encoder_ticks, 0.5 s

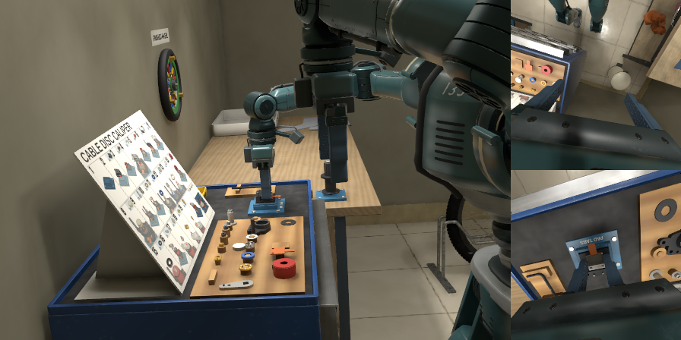R joints 85 77 -90 104 88 -86 32, 415 -411 44, 0 0 -100, 9 100 0, 29. L joints 132 51 -98 120 -55 98 -110, 326 184 263, 0 0 -100, 0 100 0, 110. Torso joints 464. Base. Camera 419 953 466, 1 -97 -26, -100 1 -8
3019,2926,1029,3228,3050,1066,2408,29,3547,2624,933,3415,1422,3163,799,110,464,0,0,2048

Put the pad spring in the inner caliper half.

3018,2926,1029,3228,3049,1067,2408,44,3547,2624,933,3415,1422,3163,799,110,464,0,0,2048
